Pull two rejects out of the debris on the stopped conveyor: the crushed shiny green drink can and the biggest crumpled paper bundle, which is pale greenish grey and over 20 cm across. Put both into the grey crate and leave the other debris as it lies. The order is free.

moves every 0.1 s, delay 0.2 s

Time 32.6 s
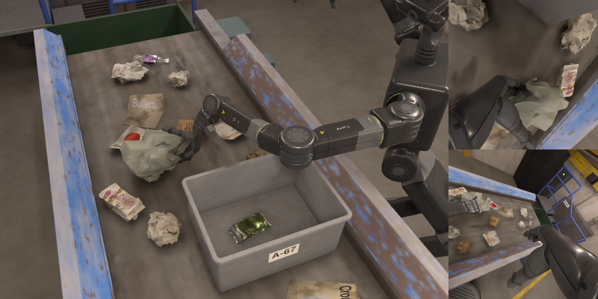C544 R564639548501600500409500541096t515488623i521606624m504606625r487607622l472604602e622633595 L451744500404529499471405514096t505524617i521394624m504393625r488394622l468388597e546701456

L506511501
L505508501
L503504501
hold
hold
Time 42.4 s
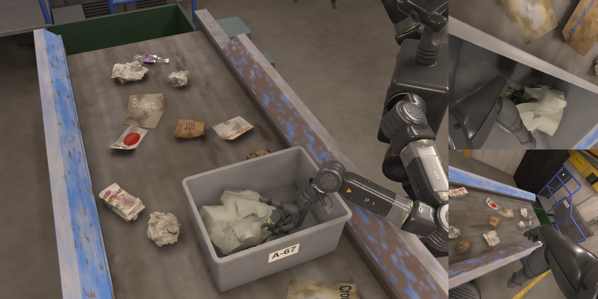C544 R564639548500600500409500541096t515488623i521606624m504606625r487607622l472604602e622633595 L526742425405530504470406516096t506522618i521401626m504393625r488393622l469388597e632714398

L510512501500500482500t500503498i500495498
L510508501499500481500i500497499
L509504501499500481500i500502501
L508499501499500481500t500499501i500503501
L508493501499500481500i500499500
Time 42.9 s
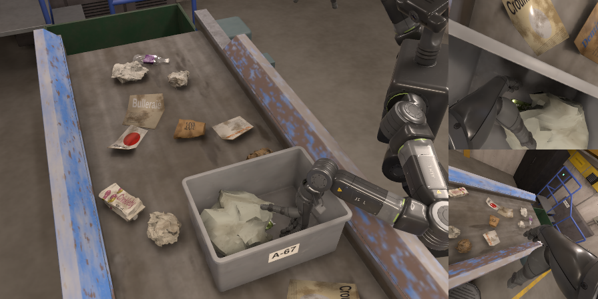C544 R564639548500600500409500541096t515488623i521606624m504606625r487607622l472604602e622633595 L531749424417555503446418517096t506524617i521394624m504393625r488393622l469388597e626710397

L508481501499500485500
L507465502500500492500t500503499i500499500
L507452502500500500500i500499500
Re499500498 L508447501500500506500e506490499
L508448501500500512500e517485498
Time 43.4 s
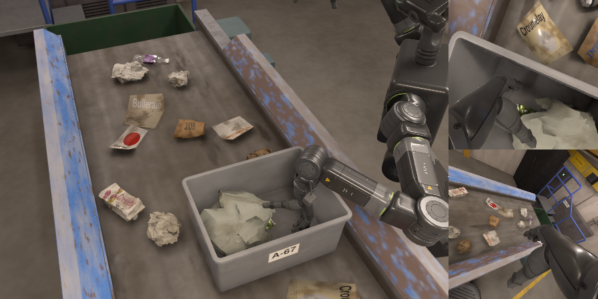C544 R564639548500600500409500541096t515488623i521606624m504606625r487607622l472604602e622633595 L536741424432573503428432517096t507520619i521395624m504393625r488393622l469388597e616705397

L508450501500500516500e525484498
L507452501500500519500e526493499
L507456501500500519500
L506458501501500520500
L506459501501500519500
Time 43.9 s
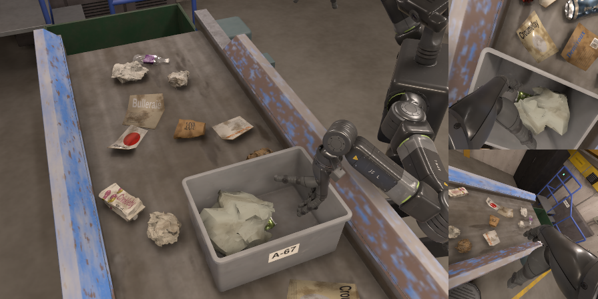C544 R564639548500600500409500541096t515488623i521606624m504606625r487607622l472604602e622633595 L539716424417555504446418517096t506524617i521395624m504393625r488393622l469388597e624700396

L505463501501500517500
L504470502500500514500e507510501
L502480502500500510500e503510501
L500489501e501504501
hold
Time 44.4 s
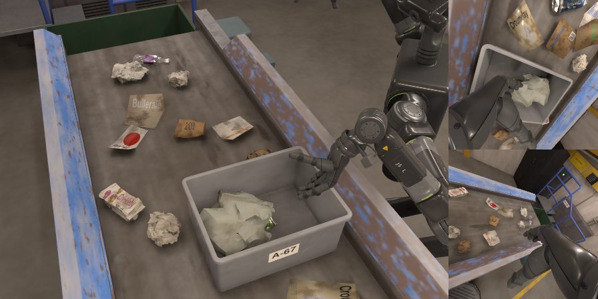C544 R564639548500600500409500541096t515488623i521606624m504606625r487607622l472604602e622633595 L542698424405530504471405516096t506524617i521395624m504393625r488393622l469388597e630704396

hold
hold
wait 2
L499500502
L499500503
hold
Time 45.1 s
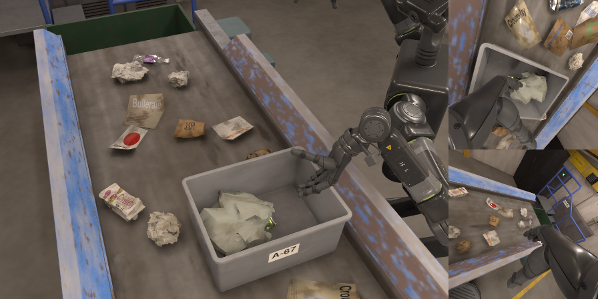C544 R564639548500600500409500541096t515488623i521606624m504606625r487607622l472604602e622633594 L542696424404527504474405515096t506524617i521395624m504393625r488393622l469388597e631705396

hold
hold
hold
hold
hold
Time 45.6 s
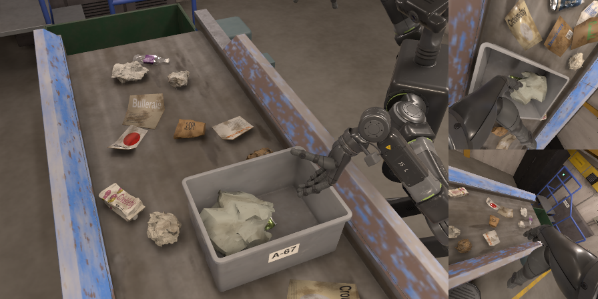C544 R564639548500600500409500541096t515488623i521606624m504606625r487607622l472604602e622633594 L541696424404527504474405515096t506524617i521395624m504393625r488393622l469388597e631705396

hold
hold
hold
hold
hold
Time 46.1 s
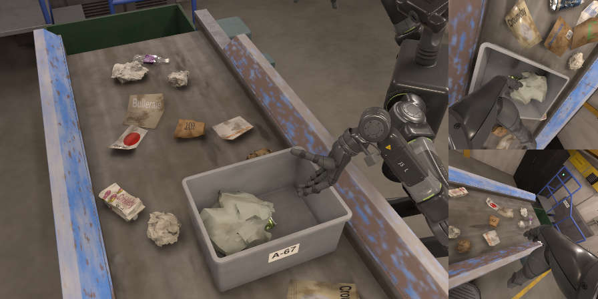C544 R564639548500600500409500541096t515488623i521606624m504606625r487607622l472604602e622633594 L541696424404527504474405515096t506524617i521395624m504393625r488393622l469388597e631705396

done
